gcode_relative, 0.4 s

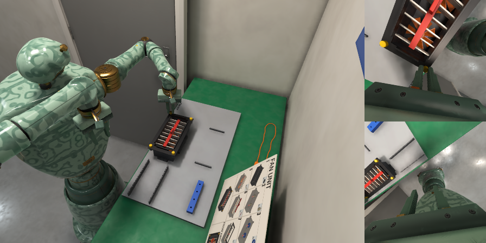R 312 30 293, 0 1 -100, -4 -100 -1, 40. L 264 433 108, 0 0 -100, -78 -63 0, 12. Camera 887 -198 918, -46 53 -71, 76 65 -1

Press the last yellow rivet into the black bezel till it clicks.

T2 G91 G1 X0.2 Y-0.7 Z-1.7 A0.0 B0.0 C0.0 S0.0
